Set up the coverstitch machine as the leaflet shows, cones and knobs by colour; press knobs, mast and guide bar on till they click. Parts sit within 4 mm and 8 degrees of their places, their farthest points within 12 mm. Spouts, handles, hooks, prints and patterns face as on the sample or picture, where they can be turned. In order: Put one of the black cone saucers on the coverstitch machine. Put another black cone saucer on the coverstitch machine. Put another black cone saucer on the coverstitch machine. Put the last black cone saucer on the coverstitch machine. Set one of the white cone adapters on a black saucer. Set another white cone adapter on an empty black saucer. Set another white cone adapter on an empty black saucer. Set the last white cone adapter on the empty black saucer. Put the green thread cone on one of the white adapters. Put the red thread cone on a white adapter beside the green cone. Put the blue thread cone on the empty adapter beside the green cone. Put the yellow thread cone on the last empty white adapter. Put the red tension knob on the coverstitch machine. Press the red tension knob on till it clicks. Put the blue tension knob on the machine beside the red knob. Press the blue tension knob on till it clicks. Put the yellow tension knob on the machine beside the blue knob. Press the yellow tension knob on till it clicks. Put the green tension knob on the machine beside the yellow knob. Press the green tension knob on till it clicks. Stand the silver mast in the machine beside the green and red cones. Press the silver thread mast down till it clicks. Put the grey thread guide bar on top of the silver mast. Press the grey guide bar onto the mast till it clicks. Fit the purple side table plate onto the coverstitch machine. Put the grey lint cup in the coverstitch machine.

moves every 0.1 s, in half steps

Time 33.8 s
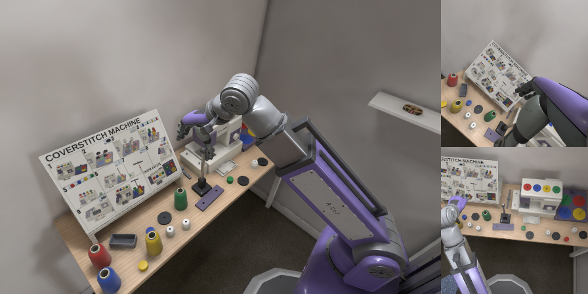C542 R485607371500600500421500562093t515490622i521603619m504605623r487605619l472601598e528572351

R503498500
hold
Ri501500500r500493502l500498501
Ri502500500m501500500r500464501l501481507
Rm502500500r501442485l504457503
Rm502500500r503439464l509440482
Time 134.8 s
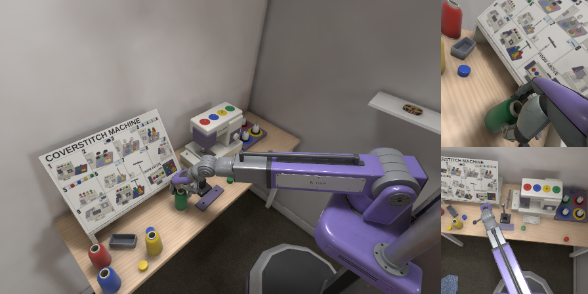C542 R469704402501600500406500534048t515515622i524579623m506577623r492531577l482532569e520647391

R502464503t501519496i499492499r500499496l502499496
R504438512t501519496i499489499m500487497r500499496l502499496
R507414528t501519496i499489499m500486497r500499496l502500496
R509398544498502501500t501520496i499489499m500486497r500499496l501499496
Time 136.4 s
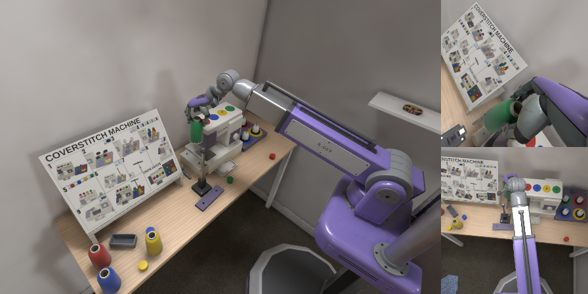C542 R484638447500600499406500535046t515516622i524577623m506576623r492529564l483531556e531594426

R555440586
R560450593
R564464595
R567476598502498499500
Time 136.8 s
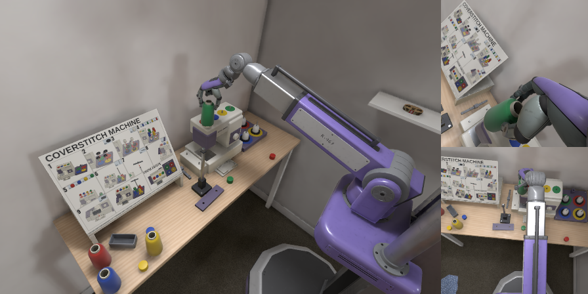C542 R495629465500600499406500535046t515516622i524577623m506576623r492529564l483531556e540586441

R567484598
R566488601
R565490599
R566492601
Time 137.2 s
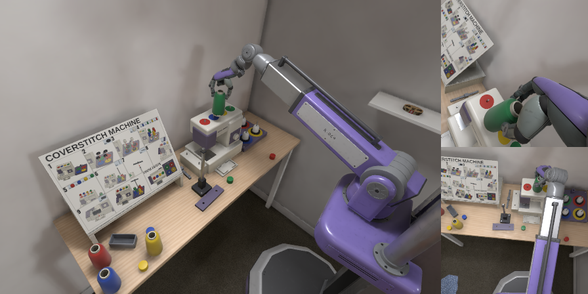C542 R507627485500600500406500534046t515516622i524577623m506576623r492529564l483531556e549584458

R566496601
R566498601t500521495i499491499
R565498602
R563502600
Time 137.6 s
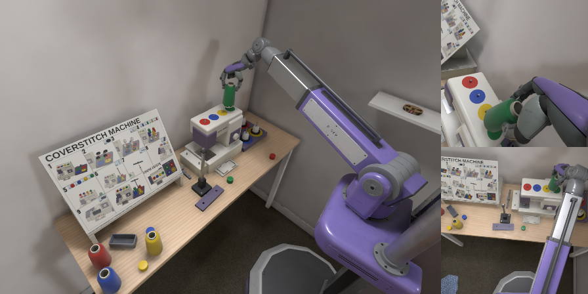C542 R520627505500600499406500534046t515516622i524577623m506576623r492529564l483531556e559583476

R562508599
R561520597
R556534594
R544554582
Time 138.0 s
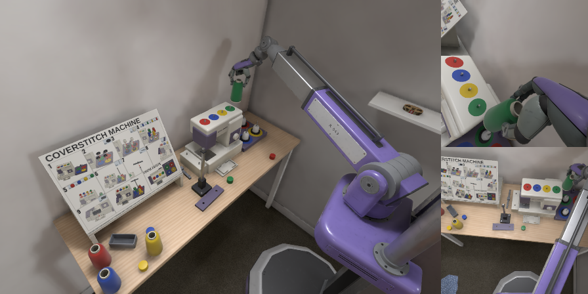C542 R531632524500600499406500534046t515516622i524577623m506576623r492529564l483531556e568586494

R533576571
R520594558
R509604544
R500608533
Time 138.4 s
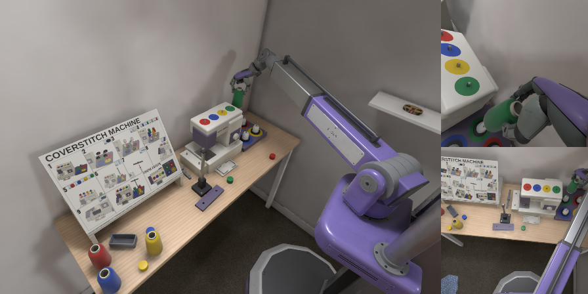C542 R534651535500600499406501534046t515516622i524577623m506576623r492529564l483531556e571601505

R497610525
R498598517
R500578510
R501548504
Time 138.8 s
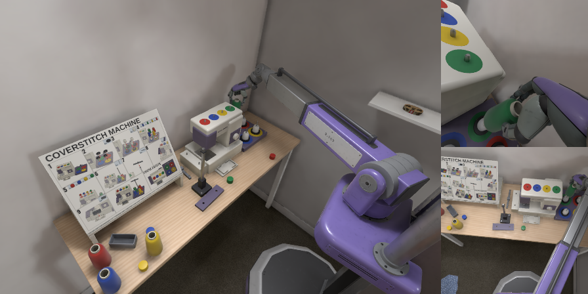C542 R533670538500600500406501534046t515516622i524577623m506576623r492529564l483531556e571618509

R500520500
hold
hold
hold
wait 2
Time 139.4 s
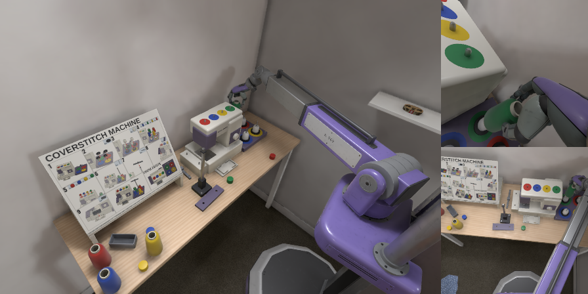C542 R533671538500600500406501535046t515516622i524577623m506576623r492529564l483531556e570621509

hold
R502498496
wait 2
R502496499
hold
R502498499
R499514498503498500500
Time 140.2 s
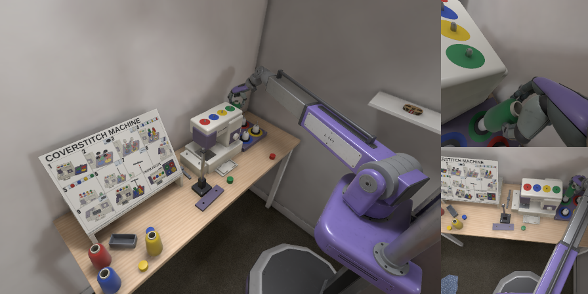C542 R533672538500600500406501535046t515516622i524577623m506576623r492529564l483531556e571621509

R498534497
R498554497503500500500
R499564498
R502566499
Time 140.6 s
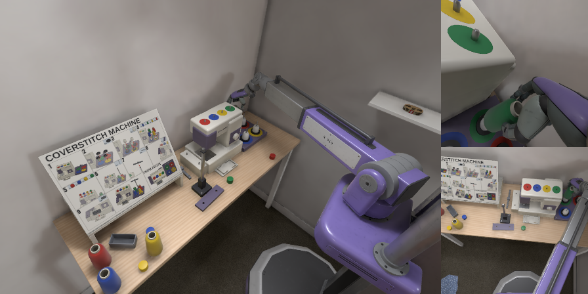C542 R533681538500600501406500534046t515516622i524577623m506576623r492529564l483531556e570629508

R502560499
R502548499
R502540499t501516497i499493499m500490497
R502522499t500505499i500498500m500496499r500500499
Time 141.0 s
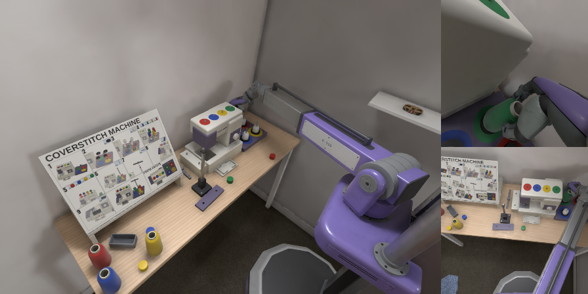C542 R533692538500600501406500534046t515516622i524577623m506576623r492529564l483531556e570639508

R503510498t500499500i500501500m500501500r500500501
Rr499500500
Ri500501500m500501500r500500499
Rt500499500i500501500m500501500r500500499
Rt500497500i500503500m500503500
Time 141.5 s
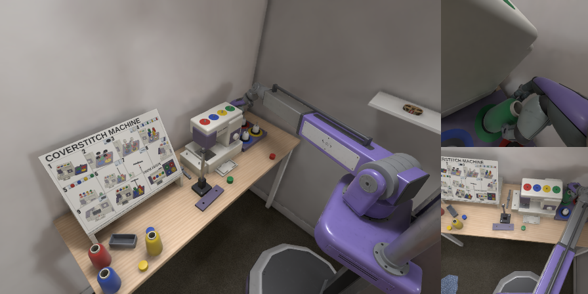C542 R533693538500600501406500534050t515514622i524579623m506579623r493529565l484531556e570640508

Rt500493500i500507500m500508500r500500503l500499504
Rt500494500r499501507l499500505
Rt500498500r499501505l499500509
R500494500m500501500r499500503l499500506
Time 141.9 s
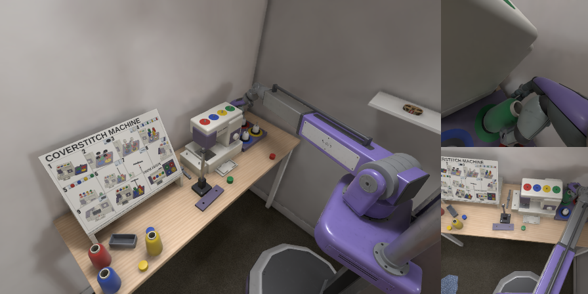C542 R533693538500600501406500534063t515508622i524586623m506586623r492530570l483531561e570640508

R500476500r500501503l500500504
R499454498t500499500i500502500m500502500r500501503l500501502
R496426498r500501503l500501502
R486404498r500501503l500501502
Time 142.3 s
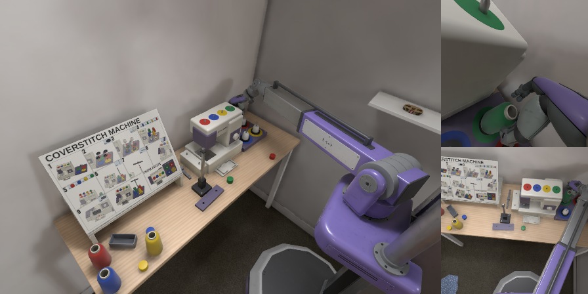C542 R532686538500600502406500534065t515508622i524587623m506588623r492530574l482531565e570633508

R469394493r500501503l500501502
R450392485500498500500r500501503l500501505
R441398470
R439404454500496500500
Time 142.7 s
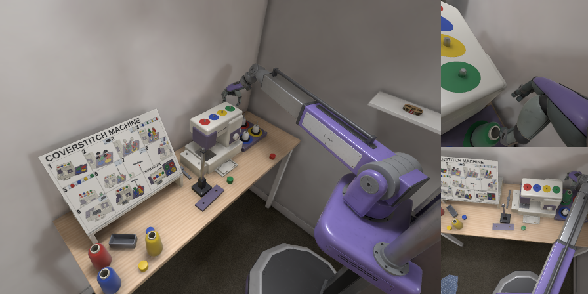C542 R524666535501600502406500533066t514507622i524588623m506588623r492532578l482532570e562616506

R441416434
R441432419500496500500
R440450404498496501500
R441464399498494501500
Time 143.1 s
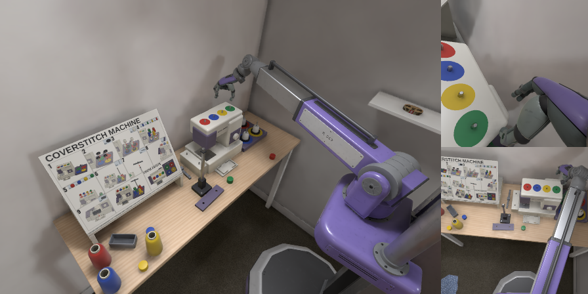C542 R512652521501600502405500531066t515507622i524588623m506588623r492532578l482532571e553604493

R443478395
R443484392500496503500
R442490390500496503500
R443496392500494503500
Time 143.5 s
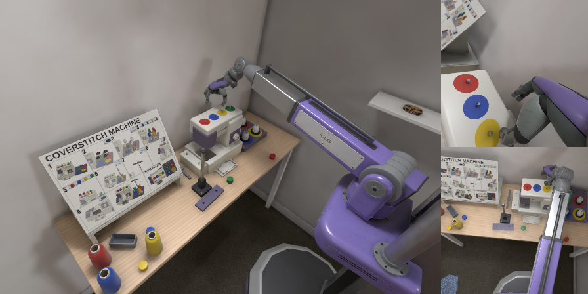C542 R501649500500600502404499528066t515507622i524588623m506588623r492532578l482532571e544602475

R443502392
R445506391498496501500
R443508392500496503500
R444510394500496503500
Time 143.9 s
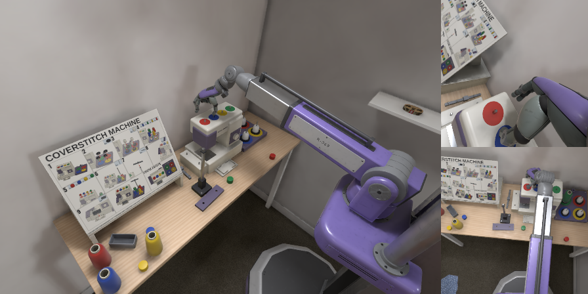C542 R489650479499600502403499526066t515507622i524588623m506588623r492532578l482532571e536603457

R444514394500496503500
R443518395498496501500
R443520395500494503500
R443520395
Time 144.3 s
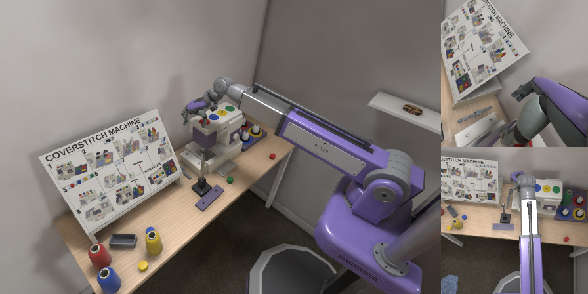C542 R478654458498600502403498523066t515507622i524588623m506588623r492532578l482532571e527606440

R444522394500496503500
R444524396500496503500
R443526398500494503500
R441524396
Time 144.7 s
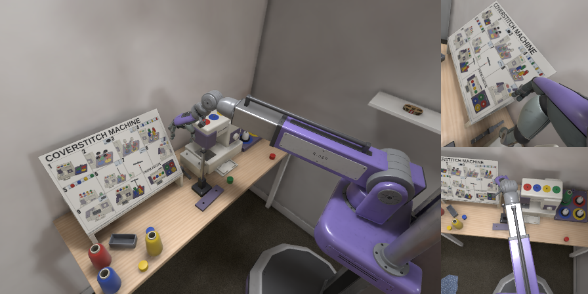C542 R466659438497600502402496520066t515507622i524588623m506588623r492532578l482532571e518611423

R441526396500496503500
R443526398500496503500
R441524399500494503500
R441524399
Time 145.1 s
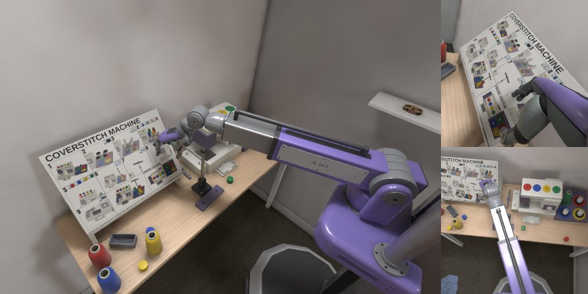C542 R454664417496600502402495517066t515507622i524588623m506588623r492532578l482532571e508616407

R440526397500496503500
R441526399498496504500
R442524400498496504500
R442524400498496501500
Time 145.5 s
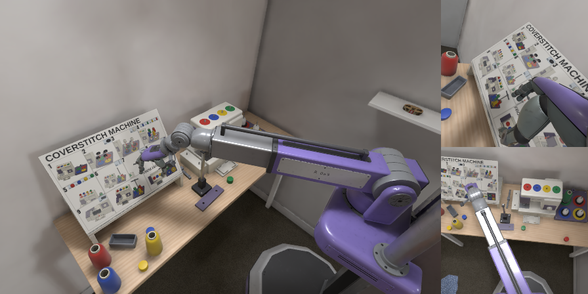C542 R442670397494600502401494515066t515507622i524588623m506588623r492532578l482532571e498621391

R440524397500496503500
R441524399500496503500
R441526399500496503500
R441526399500496503500
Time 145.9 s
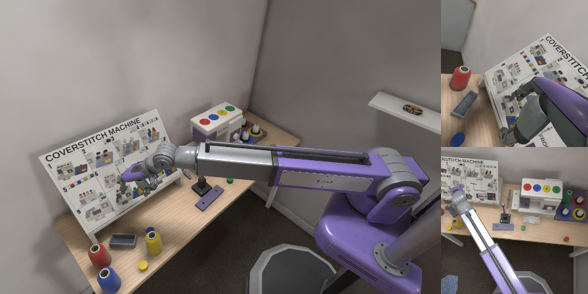C542 R430675377493600502401493512066t515507622i524588623m506588623r492532578l482532571e486625375

R441526399500496503500
R441526399498496504500
R441528399498494504500
R442530400
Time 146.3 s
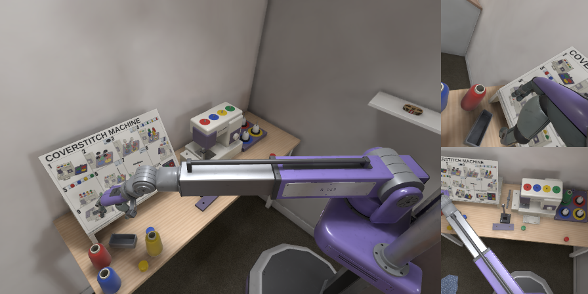C542 R418681357492600501401492509066t515507622i524588623m506588623r492532578l482532571e475631359

R443534402498496501500
R448538411500496503500
R462544436
R479542463
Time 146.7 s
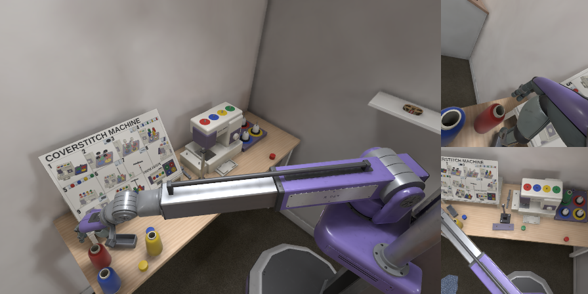C542 R407689340491600501401491507066t515507622i524588623m506588623r492532578l482532571e465638345

R493526485
R499510496
hold
hold
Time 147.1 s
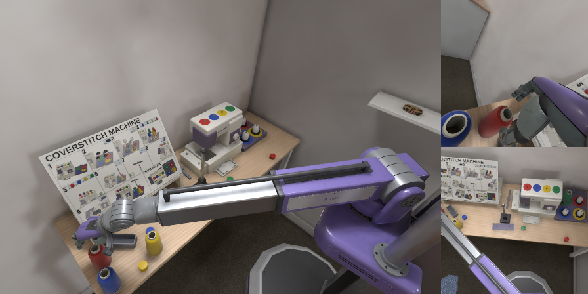C542 R406693338490600501401490507066t515507622i524588623m506588623r492532578l482532571e464642343

hold
hold
hold
R502496503
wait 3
R501512502
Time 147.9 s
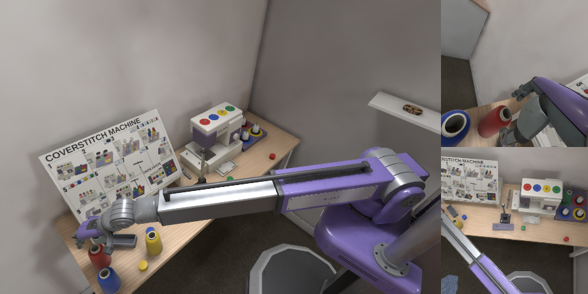C542 R406693338490600501401490507066t515507622i524588623m506588623r492532578l482532571e464642343

R500526503
R501536504
R500536503
R501534502
